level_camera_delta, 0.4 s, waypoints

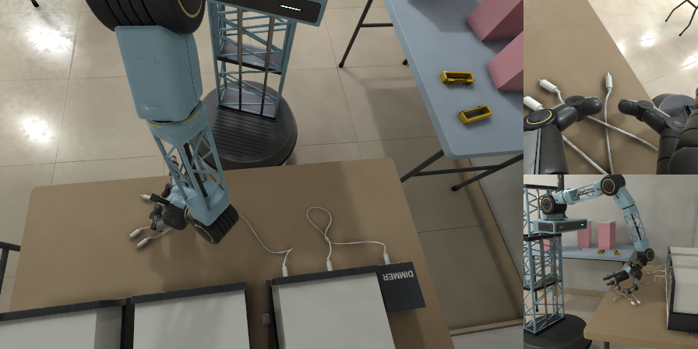R -242 839 249, -66 66 36, 36 -13 92, 22, tips 0 -24 158, 30 125 157, 0 21 160, -30 125 157. Camera 883, 7 92 38, 100 -7 0

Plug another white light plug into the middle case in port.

R462523518499501500501t500500500m500500500r500500500
